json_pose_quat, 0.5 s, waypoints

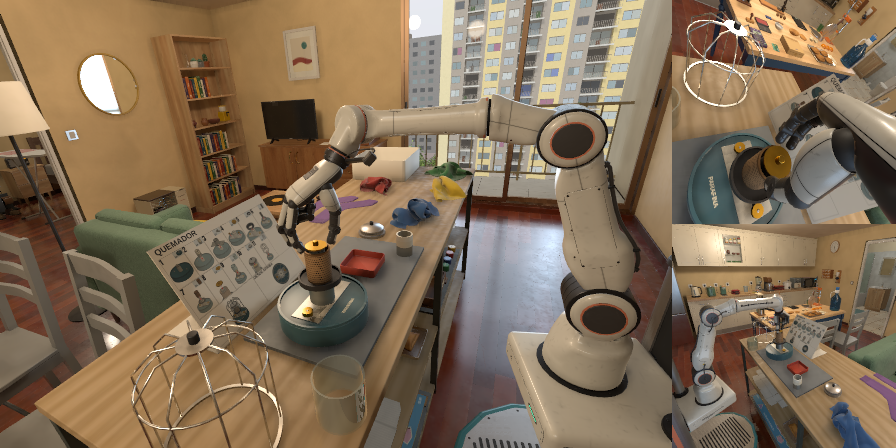R 669 -54 1062, -1 0 -100, 89 46 -1, 57, tips 22 27 176, 34 104 178, 9 105 177, -14 57 94, -30 56 84. Camera 455 656 1426, 20 -89 -40, -98 -18 -8
{"arm": {"position": [0.669, -0.054, 1.062], "rotation": [0.002, -0.521, -0.853, 0.003], "gripper": 0.057, "thumb": [0.022, 0.027, 0.176], "index": [0.034, 0.104, 0.178], "middle": [0.009, 0.105, 0.177], "ring": [-0.014, 0.057, 0.094], "little": [-0.030, 0.056, 0.084]}}

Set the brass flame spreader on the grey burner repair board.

{"arm": {"position": [0.668, -0.054, 1.054], "rotation": [0.001, -0.522, -0.853, 0.003], "gripper": 0.037, "thumb": [0.022, 0.034, 0.176], "index": [0.034, 0.100, 0.178], "middle": [0.009, 0.101, 0.177], "ring": [-0.014, 0.057, 0.091], "little": [-0.030, 0.056, 0.081]}}
